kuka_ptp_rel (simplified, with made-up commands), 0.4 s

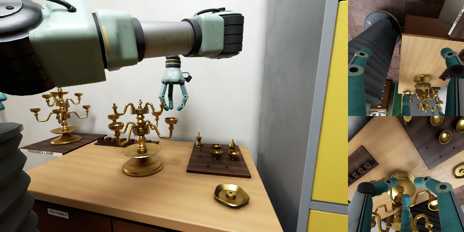R joints 137 79 -127 94 -121 122 -23, 394 -532 1118, -1 5 -100, -99 10 2, 38, tips 0 -28 147, 24 13 146, -23 13 146. L joints 89 30 -64 106 -117 125 40, 429 72 1153, -14 -28 -95, 99 4 -15, 142, tips 0 82 147, 71 -41 147, -71 -41 147. Torso joints 429. Base. Camera -235 -348 1198, 94 -28 -18, -29 -96 -2

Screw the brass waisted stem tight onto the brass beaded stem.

R: PTP_REL {A1 -15.79, A2 -5.27, A3 2.63, A4 -21.79, A5 8.69, A6 -13.56, A7 -52.47}
R: GRIP(38.2)
L: PTP_REL {A1 0.06, A2 -0.01, A3 0.02, A4 0.00, A5 0.03, A6 0.04, A7 0.01}
